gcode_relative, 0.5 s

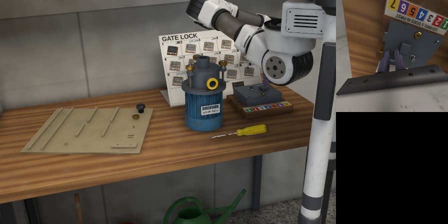R 412 -460 94, 0 0 -100, 29 96 0, 15. Base. Camera 10 1050 663, 46 -79 -41, -88 -48 -5

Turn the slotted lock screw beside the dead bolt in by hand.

G91 G1 X0.3 Y0.0 Z-10.3 A0.2 B0.1 C50.8 S14.8
